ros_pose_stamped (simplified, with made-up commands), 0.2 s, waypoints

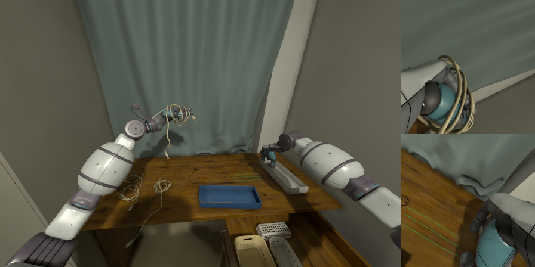R 887 -417 268, 0 1 -100, 100 8 0, 24, tips 24 27 133, 25 87 135, 8 54 93. L 817 59 617, -1 -99 15, -100 1 0, 0, tips 14 -49 154, 30 -58 153, 6 -62 155. Base. Head 0 23. Camera 179 0 770, 92 0 -39, 0 -100 0
right_pose: {position: {x: 0.8867, y: -0.4175, z: 0.2677}, orientation: {x: -0.679, y: -0.734, z: -0.002, w: 0.004}}
right_gripper: {position: 0.0235}
right_thumb: {thumb_x: 0.0240, thumb_y: 0.0269, thumb_z: 0.1332}
right_index: {index_x: 0.0254, index_y: 0.0875, index_z: 0.1350}
right_middle: {middle_x: 0.0084, middle_y: 0.0541, middle_z: 0.0932}
left_pose: {position: {x: 0.8170, y: 0.0593, z: 0.6166}, orientation: {x: 0.458, y: -0.465, z: 0.534, w: 0.537}}
left_gripper: {position: 0.0000}
left_thumb: {thumb_x: 0.0139, thumb_y: -0.0486, thumb_z: 0.1537}
left_index: {index_x: 0.0301, index_y: -0.0578, index_z: 0.1532}
left_middle: {middle_x: 0.0056, middle_y: -0.0621, middle_z: 0.1548}
base: {forward: 0.0000, left: 0.0000, turn_left: 0.000}
head: {pan: -0.001, tilt: 0.398}

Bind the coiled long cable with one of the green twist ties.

right_pose: {position: {x: 0.8919, y: -0.4235, z: 0.2385}, orientation: {x: -0.678, y: -0.735, z: -0.001, w: 0.000}}
right_gripper: {position: 0.0169}
right_thumb: {thumb_x: 0.0240, thumb_y: 0.0317, thumb_z: 0.1332}
right_index: {index_x: 0.0253, index_y: 0.0825, index_z: 0.1350}
right_middle: {middle_x: 0.0084, middle_y: 0.0541, middle_z: 0.0931}
left_pose: {position: {x: 0.8173, y: 0.0587, z: 0.6172}, orientation: {x: 0.458, y: -0.465, z: 0.534, w: 0.538}}
left_thumb: {thumb_x: 0.0227, thumb_y: -0.0670, thumb_z: 0.1483}
left_index: {index_x: 0.0293, index_y: -0.0507, index_z: 0.1500}
left_middle: {middle_x: 0.0059, middle_y: -0.0569, middle_z: 0.1517}
base: {forward: 0.0002, left: -0.0001, turn_left: 0.000}
